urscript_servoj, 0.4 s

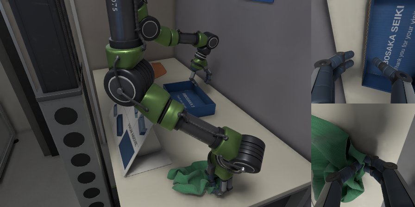R joints 35 -8 75 26 -98 39, 299 -316 17, 0 0 -100, 21 -98 0, 0, tips 0 -9 145, 12 6 146, -12 3 146. L joints 3 18 62 -3 -107 -8, 538 247 106, 21 -3 -98, -97 8 -21, 40, tips 0 29 145, 12 -28 146, -12 -28 147. Torso joints 842. Base. Camera 0 -667 625, 23 81 -53, 95 -30 -4
servoj([0.6194, -0.1437, 1.3173, 0.4556, -1.7128, 0.6738]) # right
rq_move(255) # right
set_thumb([0.000, -0.009, 0.145]) # right
set_index([0.012, 0.006, 0.146]) # right
set_middle([-0.012, 0.003, 0.146]) # right
servoj([0.0582, 0.3070, 1.0857, -0.0550, -1.8733, -0.1478]) # left
rq_move(174) # left
set_thumb([0.000, 0.029, 0.145]) # left
set_index([0.012, -0.028, 0.146]) # left
set_middle([-0.012, -0.028, 0.147]) # left
set_torso([0.842])
set_base([0.000, 0.000, 0.0000])

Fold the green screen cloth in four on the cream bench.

servoj([0.6210, -0.1680, 1.4039, 0.4592, -1.7697, 0.7001]) # right
set_thumb([0.000, 0.005, 0.139]) # right
set_index([0.012, -0.006, 0.141]) # right
set_middle([-0.012, -0.007, 0.141]) # right
servoj([-0.0023, 0.2576, 1.1610, 0.0590, -1.8940, 0.0536]) # left
rq_move(179) # left
set_thumb([0.000, 0.028, 0.145]) # left
set_index([0.012, -0.027, 0.146]) # left
set_middle([-0.012, -0.026, 0.147]) # left
